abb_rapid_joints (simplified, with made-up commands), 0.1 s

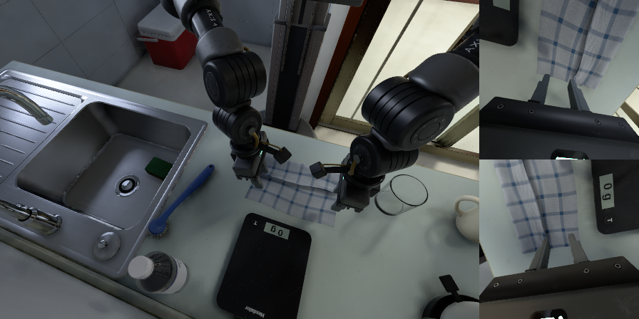R joints 84 -9 -109 43 -59 18 56, 616 54 859, -1 28 -96, 100 3 0, 37. L joints 93 20 -123 72 -60 12 55, 610 248 857, 0 0 -100, -100 -3 0, 36. Torso joints 763. Camera 879 106 1379, -48 -20 -85, -34 94 -3
T_ROB_R: MoveAbsJ [83.6,-9.1,-109.5,43.3,-58.8,18.2,56.5], v10, fine, tool0;
T_ROB_R: g_MoveTo 36.5;
T_ROB_L: MoveAbsJ [92.8,20.4,-123.4,71.7,-59.5,12.4,55.3], v10, fine, tool0;
T_ROB_L: g_MoveTo 36.2;
Set_torso [763.3];

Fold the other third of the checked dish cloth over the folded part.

T_ROB_R: MoveAbsJ [82.9,-15.9,-123.6,25.2,-50.6,37.3,56.9], v800, fine, tool0;
T_ROB_R: g_MoveTo 41.5;
T_ROB_L: MoveAbsJ [91.9,15.4,-125.8,58.6,-59.5,19.2,48.8], v600, fine, tool0;
T_ROB_L: g_MoveTo 41.4;
